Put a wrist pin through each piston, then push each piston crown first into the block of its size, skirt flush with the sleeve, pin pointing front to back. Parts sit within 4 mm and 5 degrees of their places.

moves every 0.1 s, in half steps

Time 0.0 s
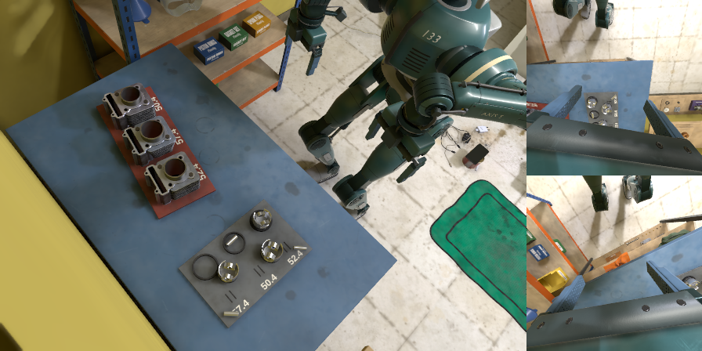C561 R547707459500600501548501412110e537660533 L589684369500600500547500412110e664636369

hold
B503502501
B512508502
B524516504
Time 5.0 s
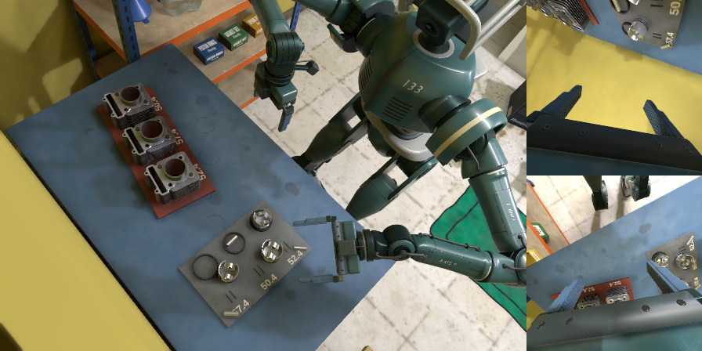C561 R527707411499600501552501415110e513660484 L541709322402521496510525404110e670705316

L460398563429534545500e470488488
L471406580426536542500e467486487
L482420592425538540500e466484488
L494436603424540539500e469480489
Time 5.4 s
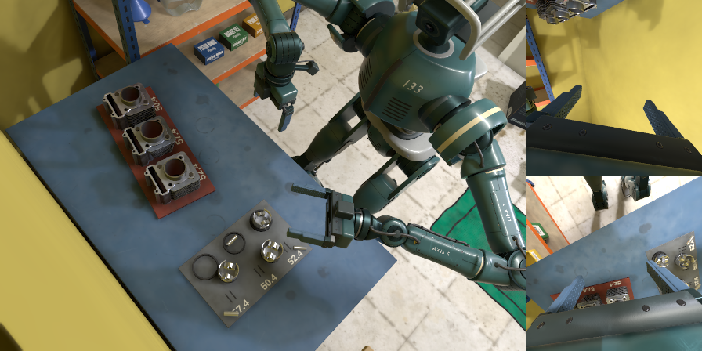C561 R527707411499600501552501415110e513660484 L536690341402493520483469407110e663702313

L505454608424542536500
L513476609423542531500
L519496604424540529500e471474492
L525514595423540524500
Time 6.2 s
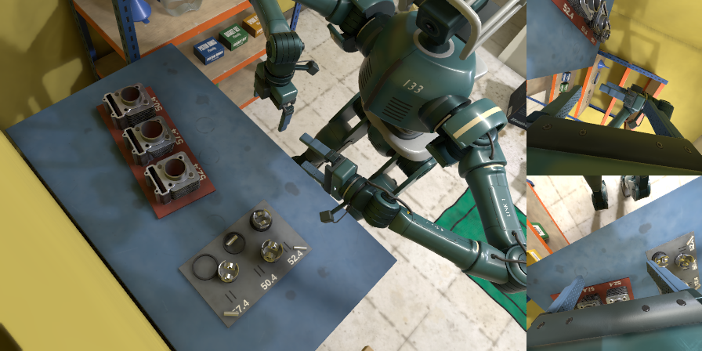C561 R527707411499600501552501415110e513660484 L546697377433521571478403508110e653689309

Re500500500 L530570512426530509500e489462499
L528570494429528506500e490460500
L526566478432526504500e491462502
L523562465436522502500e492462503
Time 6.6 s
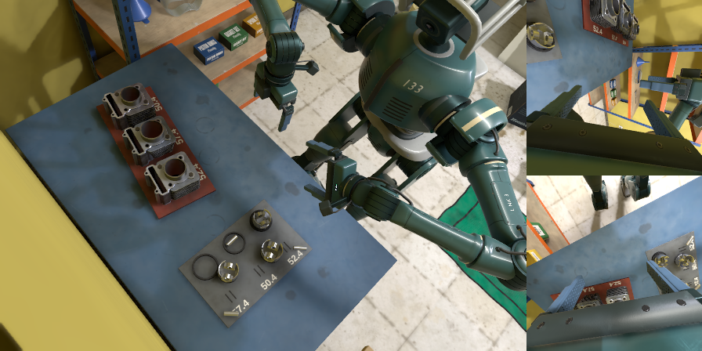C561 R527707411499600501552501415110e513660484 L552712374446555564489420559110e651681309

L519556453437518500500e495466504
L517546447442516500500e500468503
L515538441445514497500e500470503
L512530437449510496500e498472504
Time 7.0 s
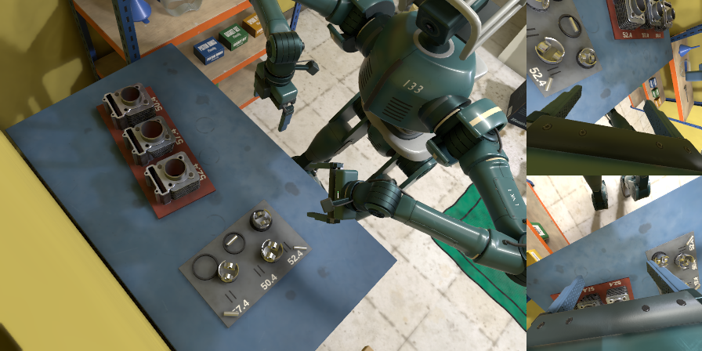C561 R527707411499600501552501415110e513660484 L556721362453578541498453588110e650674310

L511522439454508495500e502472503
L510516441458508497500e501476504
L510510444462506496500e505478504
L508506448468504497500e505482504
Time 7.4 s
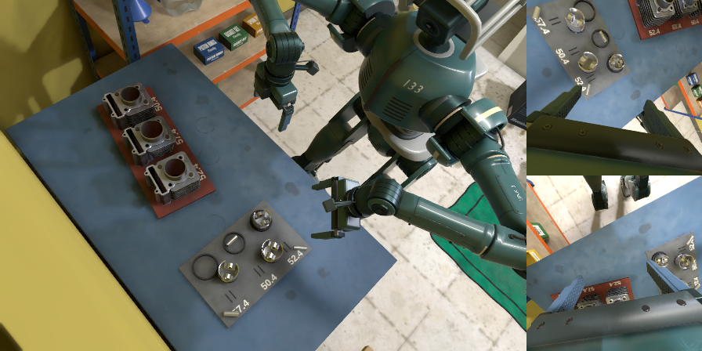C561 R527707411499600501552501415110e513660484 L558725350456588517502482598110e651669311

L506502455472502496500e502484503
L506500462476500498500e501486504
L505500471482500499500
L503500478486502498500
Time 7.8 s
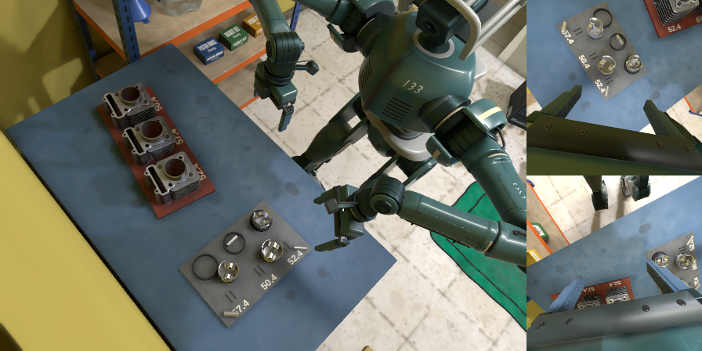C561 R527707411500600501552501415110e513660484 L560725343457590504503497600110e652666312

L500500487
L501498494497500500500
hold
hold
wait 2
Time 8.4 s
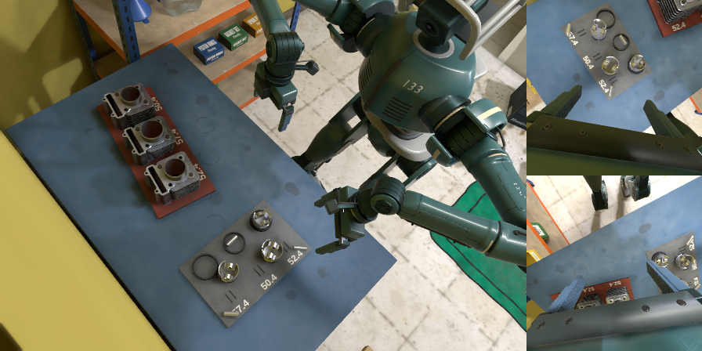C561 R527707411499600501552501415110e513660484 L560725341458591501503500600110e652666312

R500508490502510496500 L498516501500500500460
R503518478504522492492 L498536501500500500460
R504532462506538488500 L500562500500500500460
R505540451507550482490 L501582502500500500460e484518495
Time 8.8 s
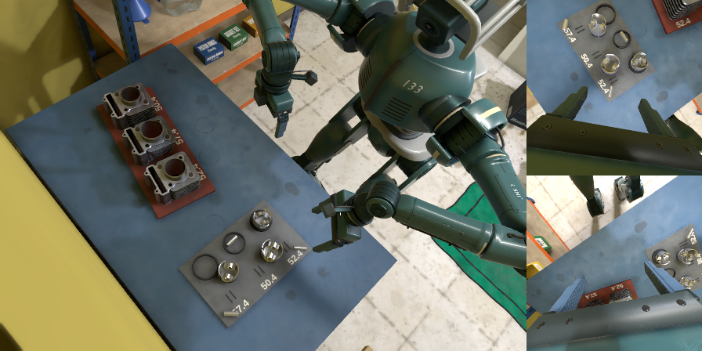C561 R527711406505600503538501407102e512662479 L559732341458591501503500600086e650668311

R506544442504556479500 L501592502500500500460e480532493
R505546438503560478494 L501586502500500500460e485542491
R506548435500562477500 L503568500500500500460
R506546435499560478495 L500542500501500502465
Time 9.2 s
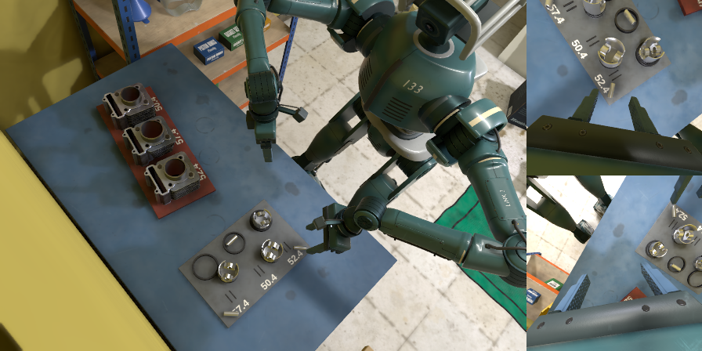C561 R528721393522598499494501400091e512668469 L560750341458591501503500600050e646675310

R504546434494560479500 L498518501
R504546434491560479494e498532481 L500504500500500500500
R502546433490562480500
R500544432488560481494
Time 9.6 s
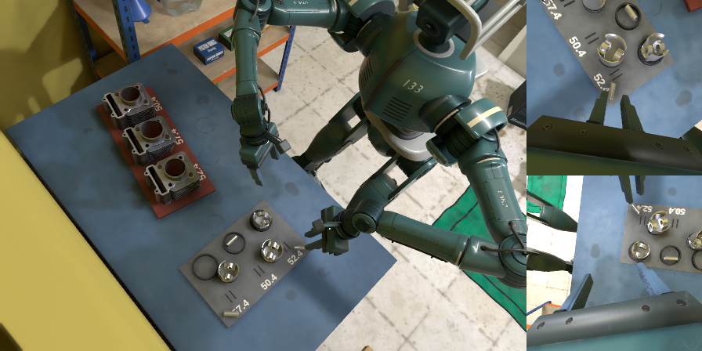C561 R529731379533593482450501413080e512675464 L560752341458591501503500600024e646676309

R499544430484560482500
R498544431483560485495
R496546435483558488500
R496548442483552491500
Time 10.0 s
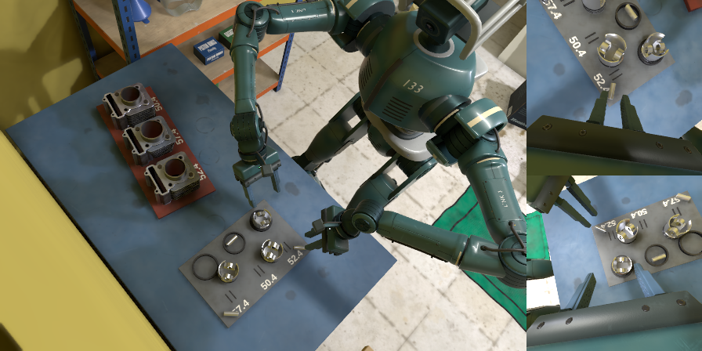C561 R529741364530586458418501443069e512683461 L560752341458591501503500600024e646676309

R498544464488532494500
R499536483493514498500
R498522494
hold
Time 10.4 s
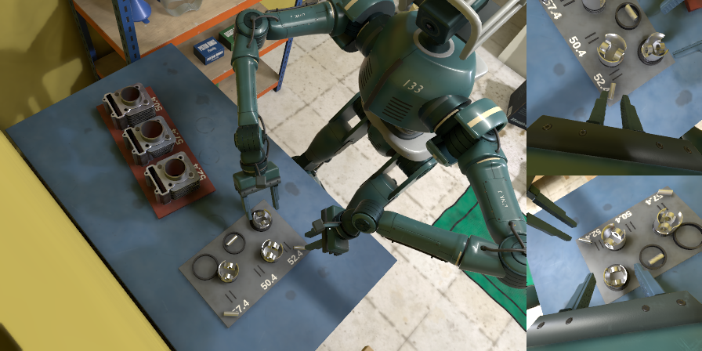C561 R529749359525582448410500457069e512687460 L560752341458591501503500600024e646676309

hold
hold
hold
R506498495 L499514498
R513498490500498500500 L498530497
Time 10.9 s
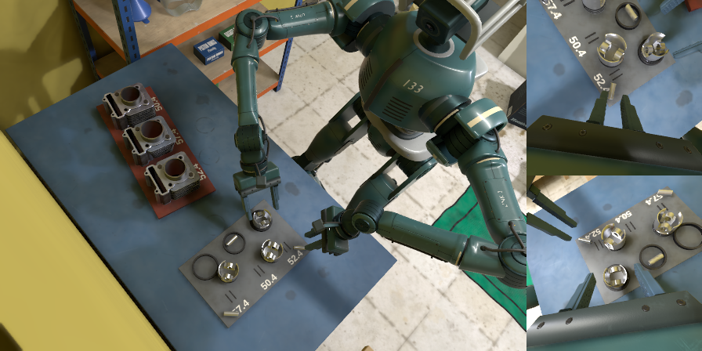C561 R529749358525582448410500457069e512687460 L560753341458591501503500600024e645677309

R510500493 L498542497500498500500
L499548498
L500540500e492526499
Re500494500 L500526500e499522498
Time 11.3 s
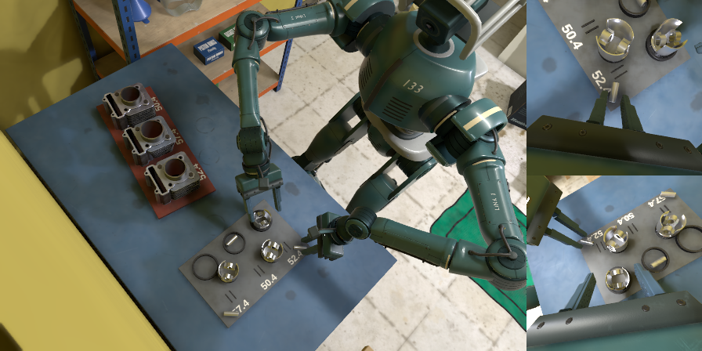C561 R530749358525582449410500456069e513687459 L559762340458591501502500600024e643681309

L502512499e500512500
L500504500500500500476e500506500
hold
hold
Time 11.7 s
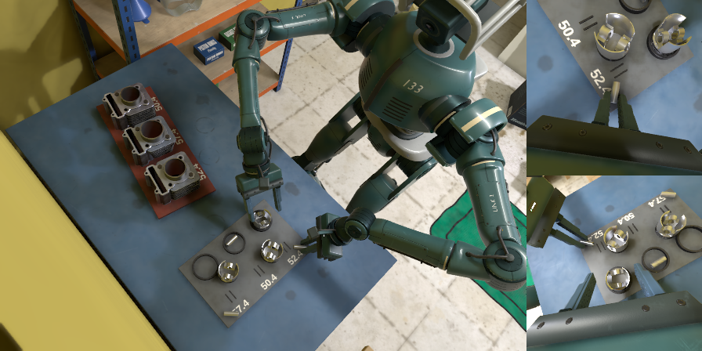C561 R530749358525582449410500456069e513687459 L559764341458591501502500600012e643683309

hold
R500500500 L500500497
L500482497
L496460498497504500500
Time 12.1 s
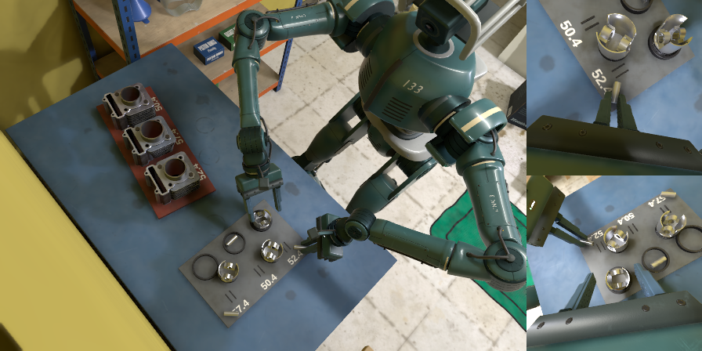C561 R530749357525582449410500456069e513686459 L559762340458591501502500600012e644683309

L487436500487516500500
L476422498477528500500
L467434500467540503500e472460506
L460454500461550505500
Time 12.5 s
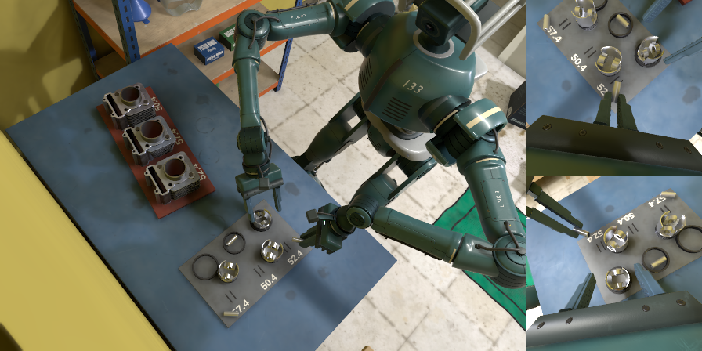C561 R530749358525582449410500456069e513686459 L555748340457590495521516596012e641676310

L456464501460552510500
L456466501462552516500
L457466503466552521500
L455464504468552524500
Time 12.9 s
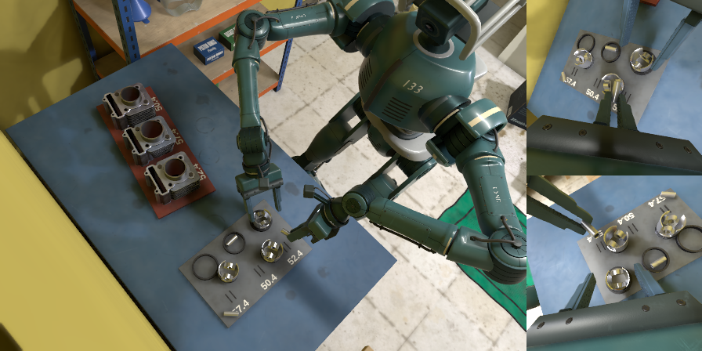C561 R530749358525582449410500456069e513686459 L545741340444582489552545573012e637672311

L455464504472552529500e514496499
L458466505476550531500
L468472507484540525500
L479482506491526517500
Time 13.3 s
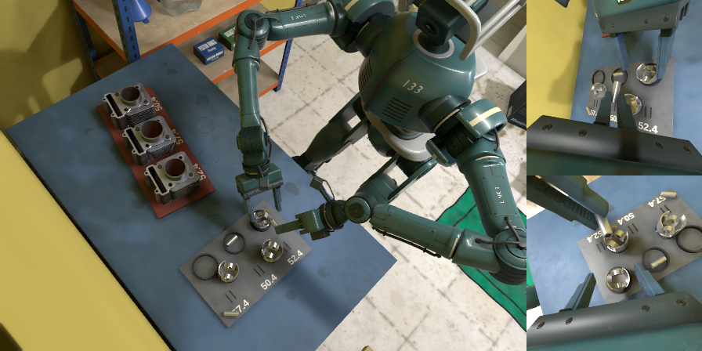C561 R530749358525582449410500456069e513687459 L536733342426568499561567542012e640672310

L488490501496514511500
hold
hold
hold
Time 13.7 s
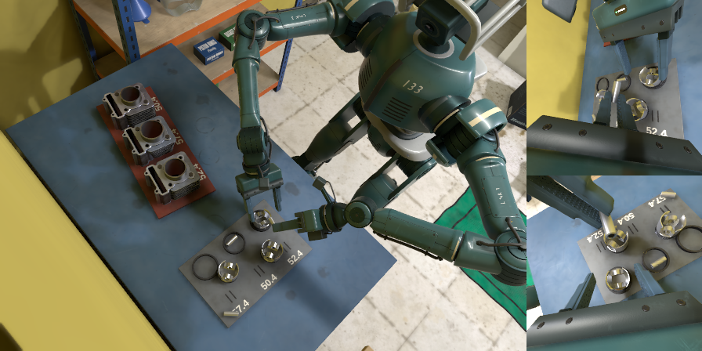C561 R530749358525582449410500456069e513687459 L535732342423564502560571537012e641673310

R500512500
R498526501
R498540501
R499542498
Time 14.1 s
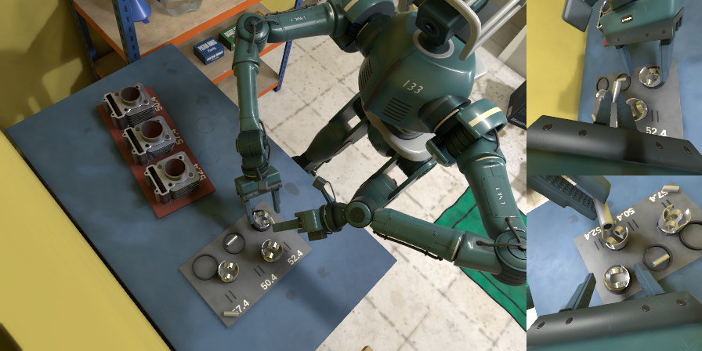C561 R530754358525582449410500456069e513689459 L535732342423564502560571537012e641673310

R500536500
R498526501
hold
hold
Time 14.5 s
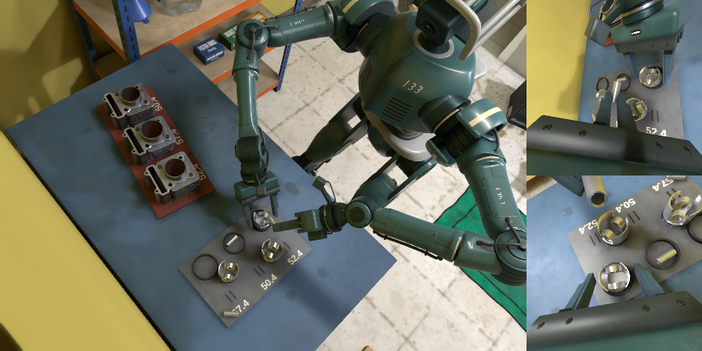C561 R530760358525582449410500456069e513693458 L535732342423564502560571537012e641673310

R500500500500500500460
R500500500500500500460
R500500500500500500460
R500500500500500500460
